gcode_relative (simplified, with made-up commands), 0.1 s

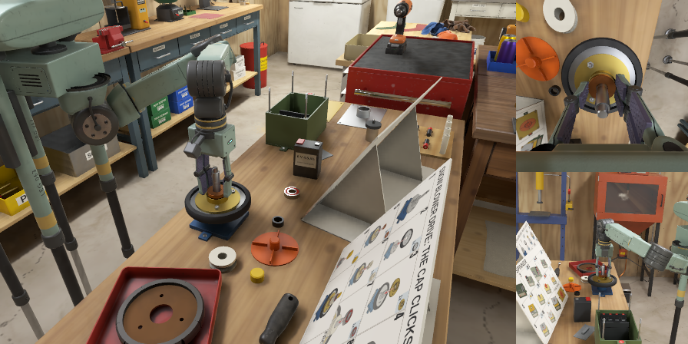R 604 -134 104, -1 0 -100, -97 24 1, 43. Base. Camera 856 -794 570, -20 83 -53, 98 22 -2

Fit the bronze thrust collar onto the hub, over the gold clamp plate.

G91 G1 X0.0 Y0.0 Z0.0 A0.0 B0.0 C0.0 S67.4
